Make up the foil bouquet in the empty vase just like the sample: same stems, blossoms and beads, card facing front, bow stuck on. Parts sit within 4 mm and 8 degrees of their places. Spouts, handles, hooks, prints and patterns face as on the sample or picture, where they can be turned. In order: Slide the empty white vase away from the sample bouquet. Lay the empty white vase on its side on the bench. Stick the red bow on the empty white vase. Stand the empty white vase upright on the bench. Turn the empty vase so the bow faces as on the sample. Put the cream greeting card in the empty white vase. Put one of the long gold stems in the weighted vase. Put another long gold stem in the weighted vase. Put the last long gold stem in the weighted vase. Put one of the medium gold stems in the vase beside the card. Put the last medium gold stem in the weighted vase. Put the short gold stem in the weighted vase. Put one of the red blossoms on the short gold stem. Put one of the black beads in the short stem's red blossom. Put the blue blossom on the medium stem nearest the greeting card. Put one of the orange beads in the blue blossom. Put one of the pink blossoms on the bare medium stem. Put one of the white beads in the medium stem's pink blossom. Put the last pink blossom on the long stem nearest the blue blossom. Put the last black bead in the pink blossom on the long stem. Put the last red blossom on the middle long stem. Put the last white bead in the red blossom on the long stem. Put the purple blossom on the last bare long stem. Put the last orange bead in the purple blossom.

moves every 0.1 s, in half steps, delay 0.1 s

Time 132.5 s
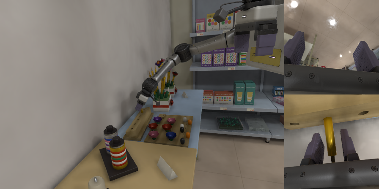C518 R484615524450586510479499402035e567534558 L576521377500600500498500600094e621500314

hold
hold
R500498500500500500497
hold
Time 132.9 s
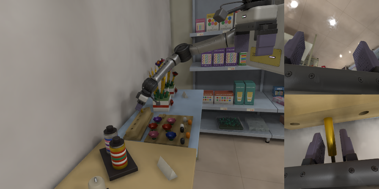C518 R484615524450586510479499402029e567534558 L576521377500600500498500600094e621500314

R500500500500500500497
hold
R500500500500500500497
hold
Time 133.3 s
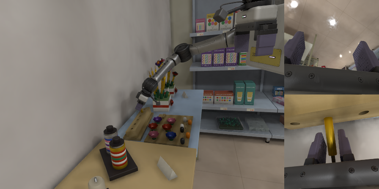C518 R484615525450586510479499402023e567534558 L576521377500600500498500600094e621500314

R500500500500500500497
hold
R500500500500500500497
hold
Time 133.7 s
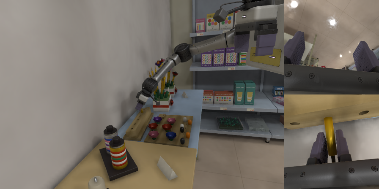C518 R484615525450586510479499402017e567534558 L576521377500600500498500600094e621500314

R500500500500500500497
hold
R500500500500500500497
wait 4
R494478501
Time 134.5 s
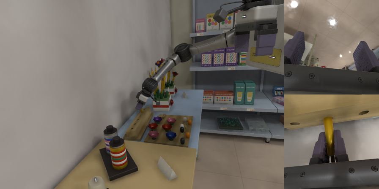C518 R484615524450586510479499402013e567534558 L576521377500600500498500600094e621500314

R488454501
R486434504
R495428505
R521430508500506504500e512450537
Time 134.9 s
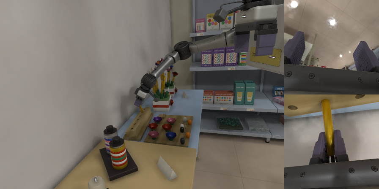C518 R482606525450586510479499402013e567529560 L576521377500600500498500600094e621500314

R556442510503514510500
R590462515504522516500
R613480517504526520500
R621488518505528522500
